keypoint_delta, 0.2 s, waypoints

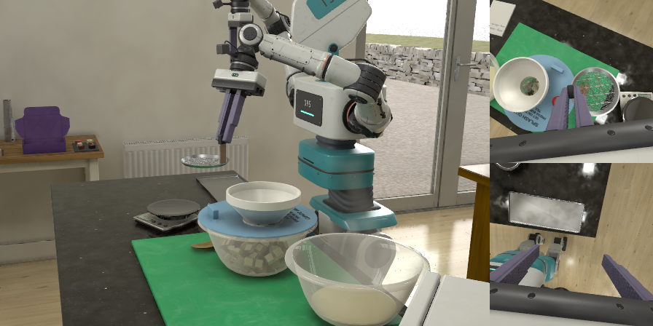R -17 155 2103, 0 100 0, -32 0 95, 128. L -48 287 1418, -25 90 -35, -82 -1 57, 11. Base. Camera 590, 0 24 97, 100 -1 0

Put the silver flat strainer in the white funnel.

R500500500 L522500469530500475517500496 B500500500
